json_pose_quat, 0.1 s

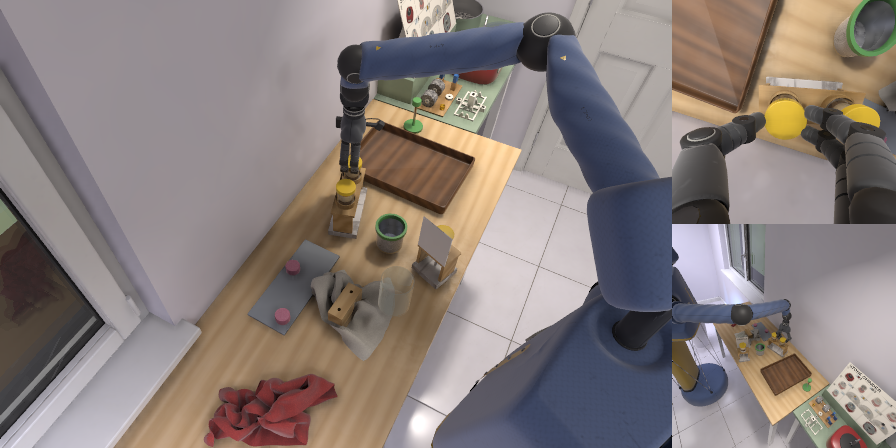R 910 -177 192, 0 0 -100, -70 71 1, 48, tips 0 -35 176, 15 35 178, -15 34 177. Base. Camera 27 481 1294, 51 -34 -79, -56 -83 0
{"arm": {"position": [0.910, -0.177, 0.192], "rotation": [0.001, 0.379, -0.925, -0.003], "gripper": 0.048, "thumb": [0.000, -0.035, 0.176], "index": [0.015, 0.035, 0.178], "middle": [-0.015, 0.034, 0.177]}, "base": [0.000, 0.000, 0.000]}

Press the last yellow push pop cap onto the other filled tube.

{"arm": {"position": [0.909, -0.178, 0.183], "rotation": [0.001, 0.379, -0.925, -0.002], "gripper": 0.033, "thumb": [0.000, -0.009, 0.168], "index": [0.015, 0.014, 0.173], "middle": [-0.015, 0.016, 0.173]}}
